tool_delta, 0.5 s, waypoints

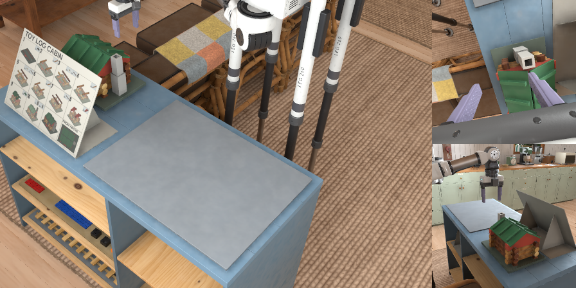R -270 1089 1691, 1 100 -1, -64 0 -77, 80. Base. Camera 1360, 3 70 71, 100 -5 0

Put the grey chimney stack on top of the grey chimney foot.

done
